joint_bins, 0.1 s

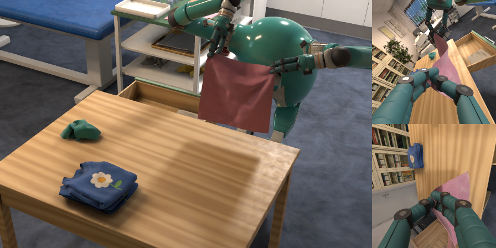R joints 146 56 -58 96 -105 105 67, 589 -86 1116, 71 0 -71, -71 1 -71, 0, tips 0 -5 146, 12 2 146, -12 5 148. L joints 145 90 -88 87 -17 56 173, 591 161 1114, 26 -91 -32, -77 1 -64, 0, tips 0 1 144, 12 1 145, -12 -5 148. Torso joints 272. Base. Camera 2258 609 1978, -76 -36 -55, -44 90 2

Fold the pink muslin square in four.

128 128 128 128 128 128 128 1 128 128 128 128 128 128 128 128 128 128 128 128 127 128 128 128 0 128 128 128 128 128 128 128 128 128 128 126 141 128
